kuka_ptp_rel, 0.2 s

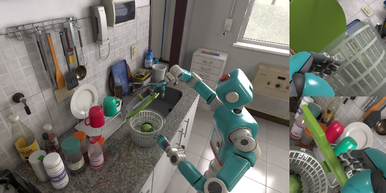R joints 118 64 -77 102 -92 75 -133, 388 -185 281, 17 29 -94, 98 -1 18, 53, tips 10 0 82, 14 63 83, 3 62 83, -8 63 80, -19 62 71. L joints 60 41 -78 105 -148 2 -136, 368 -42 83, 22 -72 -66, -48 50 -72, 51, tips 10 0 82, 14 -61 83, 2 -61 83, -8 -62 80, -18 -62 71. Torso joints 384. Camera 502 626 818, -5 -83 -56, -100 4 3

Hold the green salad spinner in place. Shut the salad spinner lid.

R: PTP_REL {A1 -1.81, A2 3.15, A3 -0.44, A4 8.18, A5 1.05, A6 0.89, A7 -0.09}
R: GRIP(50.1)
R: SET_index({index_x 0.2, index_y -1.1, index_z 0.2})
L: PTP_REL {A1 0.00, A2 -0.05, A3 0.00, A4 -0.03, A5 0.00, A6 0.03, A7 0.00}
L: GRIP(53.0)
L: SET_middle({middle_x 0.4, middle_y -1.0, middle_z 0.0})
